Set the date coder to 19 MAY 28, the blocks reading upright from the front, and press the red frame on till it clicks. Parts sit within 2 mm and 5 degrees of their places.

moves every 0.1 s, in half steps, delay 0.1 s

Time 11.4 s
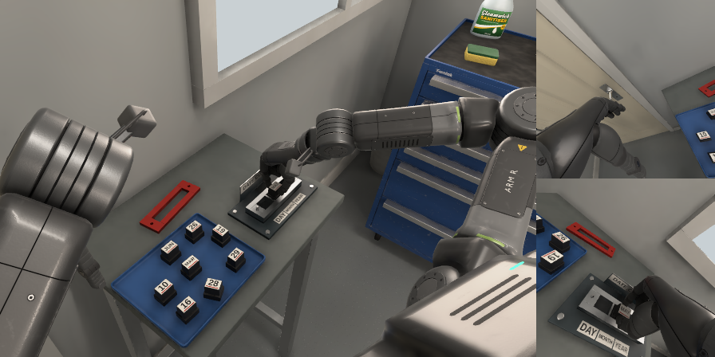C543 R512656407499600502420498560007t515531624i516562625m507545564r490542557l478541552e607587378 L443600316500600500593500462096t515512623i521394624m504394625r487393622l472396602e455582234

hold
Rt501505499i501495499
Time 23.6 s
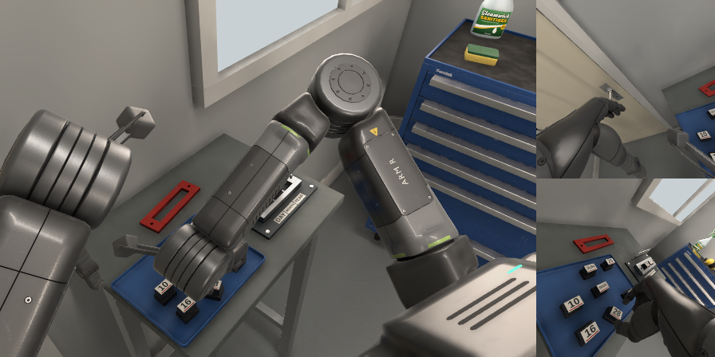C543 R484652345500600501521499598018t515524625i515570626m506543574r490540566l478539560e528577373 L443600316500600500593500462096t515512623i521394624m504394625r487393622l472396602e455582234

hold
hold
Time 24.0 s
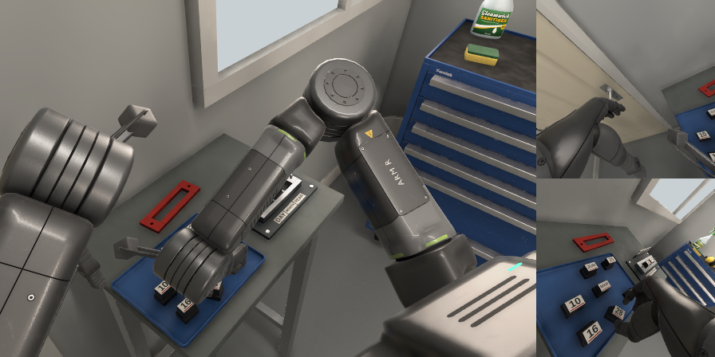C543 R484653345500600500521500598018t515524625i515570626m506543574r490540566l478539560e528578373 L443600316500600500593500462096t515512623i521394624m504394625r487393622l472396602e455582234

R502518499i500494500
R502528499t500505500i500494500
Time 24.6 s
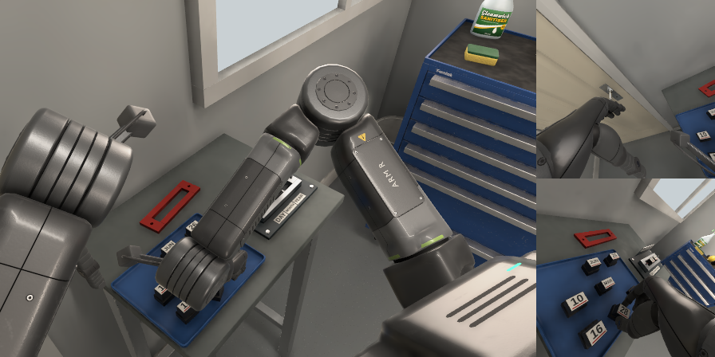C543 R484658346500600500521500598008t515530625i515562626m506543574r490540566l478539560e526581374 L443600316500600500593500462096t515512623i521394624m504394625r487393622l472396602e455582234

Rt501508498i502492497m500500497r500500497l501500497
R501494497i501492497
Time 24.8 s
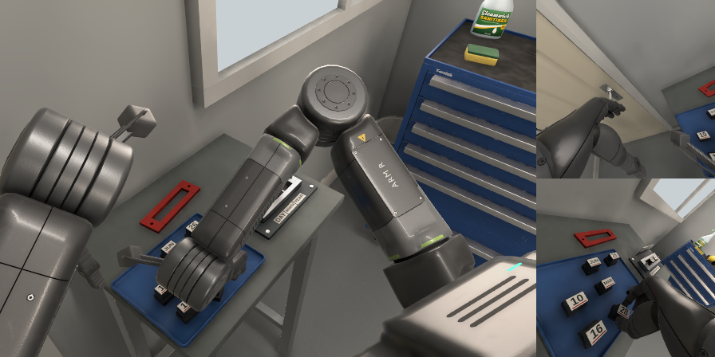C543 R484658346500600500521500598007t515530624i516561626m506543573r490540566l479539559e526581374 L443600316500600500593500462096t515512623i521394624m504394625r487393622l472396602e455582234

R501482497t500509498i501492498m500500497r500500497l501500497
R502462499m500500497r500500497l501500498
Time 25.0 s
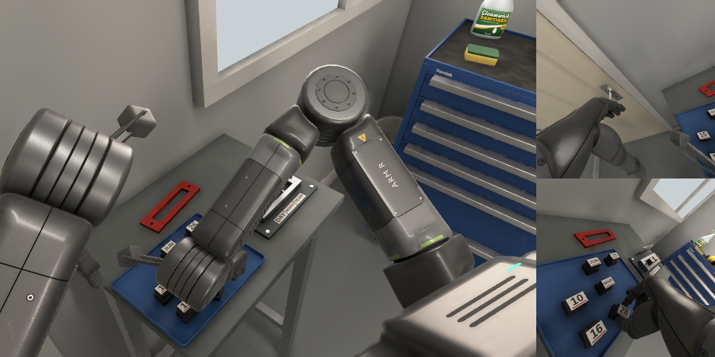C543 R484657346500600500521500598007t515530625i516561625m506543571r490540563l479539557e526581374 L443600316500600500593500462096t515512623i521394624m504394625r487393622l472396602e455582234

R502436499m500500497l500500498
R508424514500492500500t501508498m500500497r500500497l500501498e544476512
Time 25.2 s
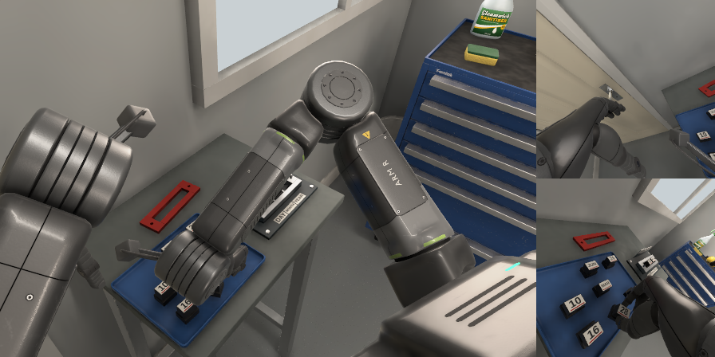C543 R484653346500600500521500598007t515531624i516561626m506543569r490540561l479539555e528579374 L443600316500600500593500462096t515512623i521394624m504394625r487393622l472396602e455582234

R529436553501472502500e590498544
R547460591500456504500m500500497r500501498l500501498e641506560
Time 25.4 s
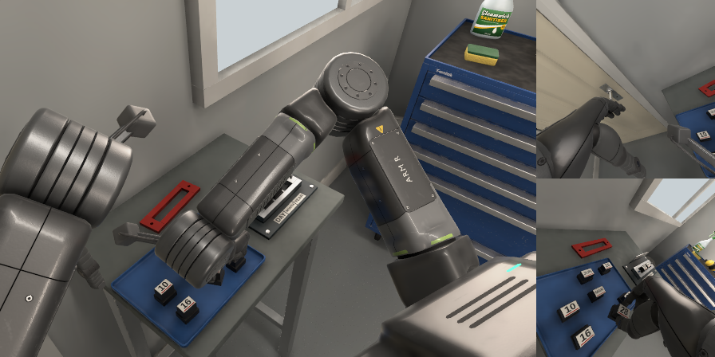C543 R485645348500600500516500599007t515531624i516561626m506543568r490540560l479540554e532576375 L443600316500600500593500462096t515512623i521394624m504394625r487393622l472396602e455582234

R558482610500450504500e670520558
R558492610500448504500e677556553
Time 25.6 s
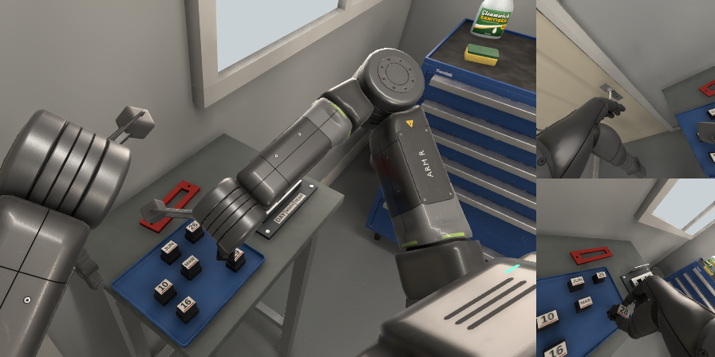C543 R490642360498600499499501600007t515531624i516561626m507543566r490541559l479540553e547577381 L443600316500600500593500462096t515512623i521394624m504394625r487393622l472396602e455582234

R555498605500446504500m500501499r499501499l500501499e672606546
R552498602500448504500e657652533
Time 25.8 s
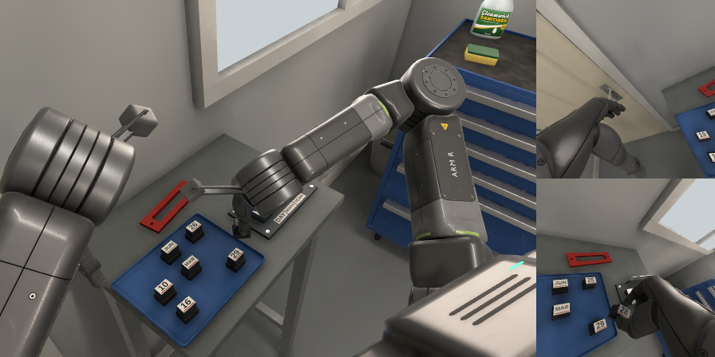C543 R496641372496600498479501598007t515531624i516561626m507544565r490541558l479540552e566582387 L444600316500600500593500462096t515512623i521394624m504394625r487393622l472396602e455582234

R550498603502450504500
R551498604502450504500
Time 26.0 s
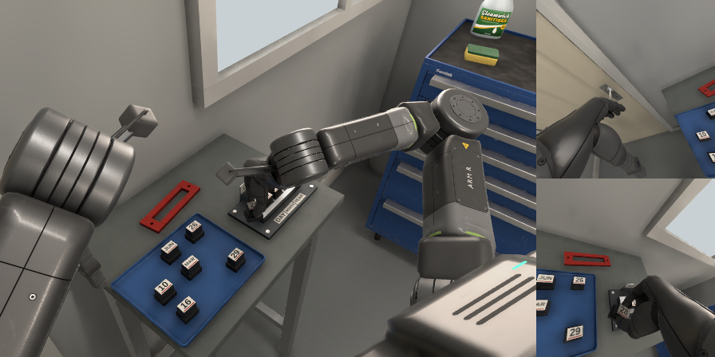C543 R502641382495600497461501592007t515531624i516561626m507544565r490542558l478541552e583597391 L443600316500600500593500462096t515512623i521394624m504394625r487393622l472396602e455582234

R554500605500448504500
R556502606500446504500
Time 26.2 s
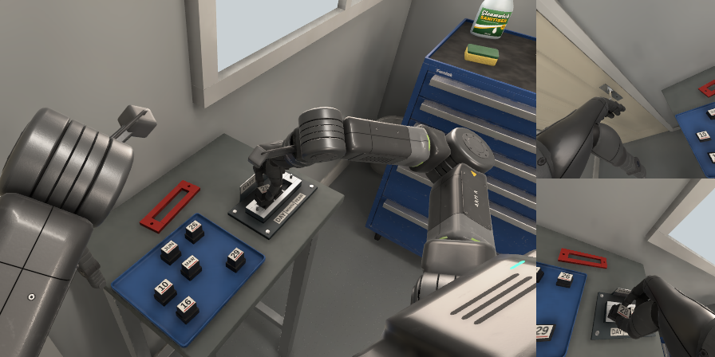C543 R507641394494600495445501584007t515531624i516561626m507544565r490542558l478541552e594616390 L443600316500600500593500462096t515512623i521394624m504394625r487393622l472396602e455582234

R552508597499452503500
R543514580501460502500
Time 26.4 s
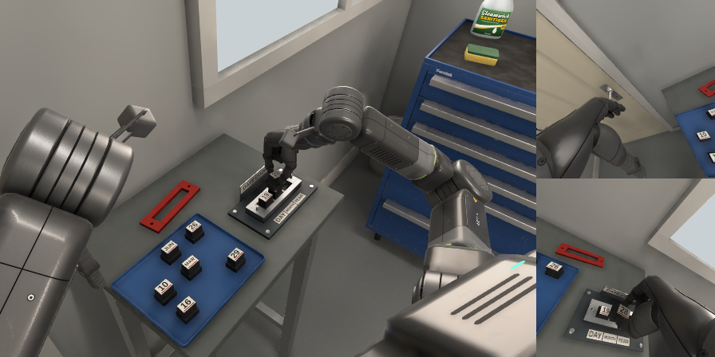C543 R513642405493600493430500572007t515531624i516561626m507544565r490542558l478541552e599633387 L443600316500600500593500462096t515512623i521394624m504394625r487393622l472396602e455582234

R526528552501472502500
R514540522500486500500
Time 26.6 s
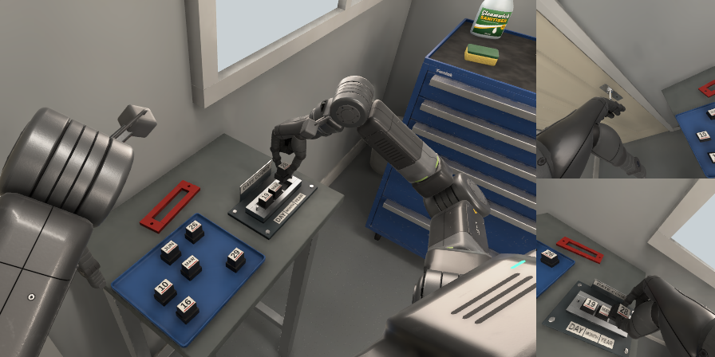C543 R517644413493599491421500562007t515531624i516561626m507544565r490542558l478541552e601639384 L443600316500600500593500462096t515512623i521394624m504394625r487393622l472396602e455582234

R504534505
R502520499502500499500
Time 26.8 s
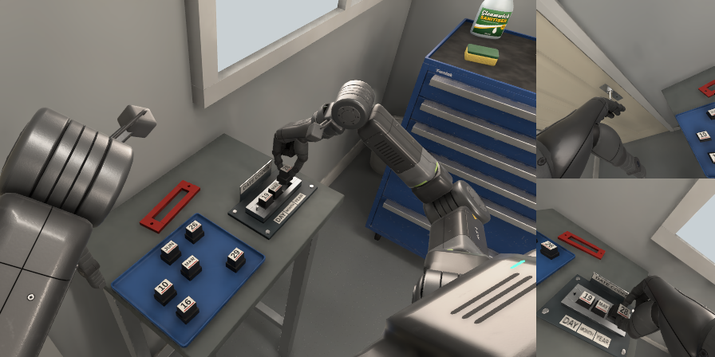C543 R518649415494599491419501559007t515531624i516561626m507544565r490542558l478541552e601643383 L443600316500600500593500462096t515512623i521394624m504394625r487393622l472396602e455582234

R501508497
hold
